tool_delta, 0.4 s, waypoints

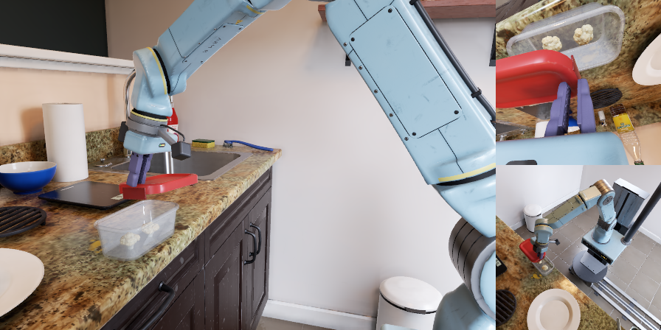R -199 165 634, -26 97 1, -37 -9 -92, 11. Camera 291, 0 21 98, 100 -2 0

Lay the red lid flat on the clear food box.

R508554522500501499489
